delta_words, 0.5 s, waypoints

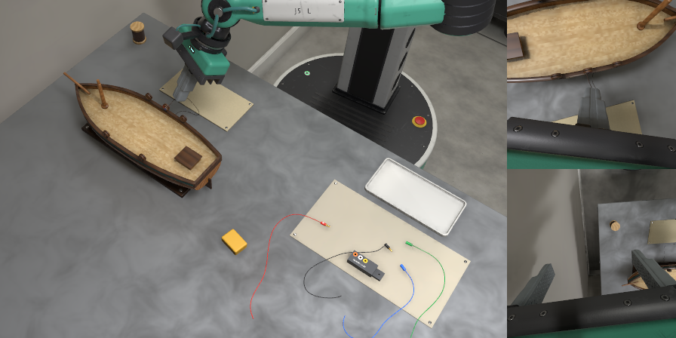R -289 619 1033, 0 100 0, 86 0 -50, 110. L -113 836 741, -42 89 -20, -51 -5 86, 0. Camera 1778, 2 83 56, 100 -3 0

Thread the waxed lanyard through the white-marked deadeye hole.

R right 0 tipaway 0 L left 2 down 1 near 3
